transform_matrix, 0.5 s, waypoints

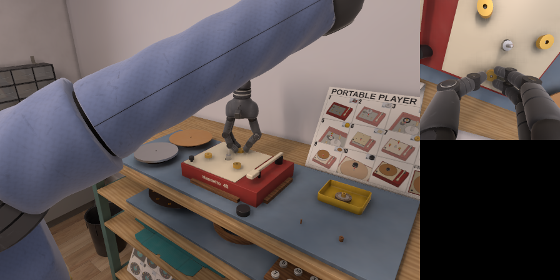R 805 -126 88, 0 1 -100, -36 93 0, 12, tips 0 -18 176, 15 17 178, -15 16 177. Base. Camera 29 -657 506, 69 61 -39, 65 -76 -3
matrix: -0.933 -0.360 0.002 0.805 -0.360 0.933 0.005 -0.126 -0.003 0.004 -1.000 0.088; gripper: 0.012; thumb: 0.000 -0.018 0.176; index: 0.015 0.017 0.178; middle: -0.015 0.016 0.177
base: 0.000 0.000 0.000

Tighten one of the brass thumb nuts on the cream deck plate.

matrix: -0.820 0.573 -0.002 0.802 0.573 0.820 0.006 -0.125 0.005 0.004 -1.000 0.087; gripper: 0.000; thumb: 0.000 -0.010 0.173; index: 0.015 0.012 0.176; middle: -0.015 0.014 0.177
base: 0.000 0.001 0.000
